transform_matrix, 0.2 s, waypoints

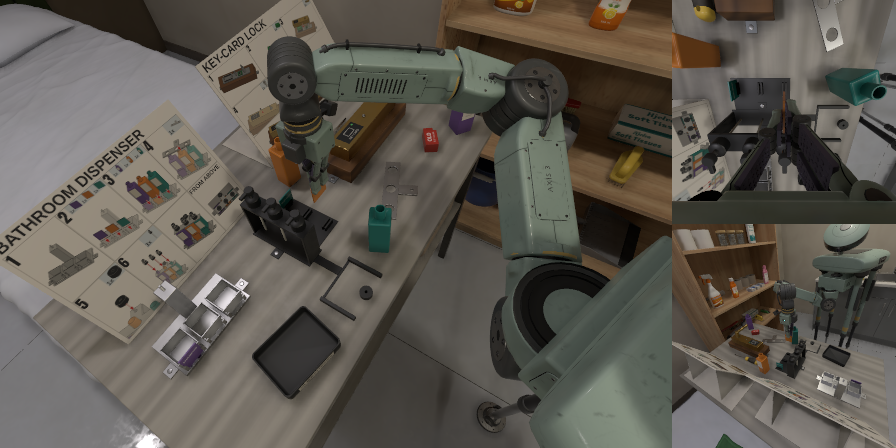R 685 53 957, 0 -2 -100, -94 -33 0, 2. Base. Camera 258 271 1509, 48 -28 -83, -61 -79 -9
matrix: 0.327 -0.945 0.005 0.685 -0.945 -0.327 -0.020 0.053 0.020 0.002 -1.000 0.957; gripper: 0.002
base: 0.000 0.000 0.000

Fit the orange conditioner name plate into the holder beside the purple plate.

matrix: 0.327 -0.945 0.010 0.679 -0.944 -0.327 -0.035 0.080 0.037 0.002 -0.999 0.999; gripper: 0.000
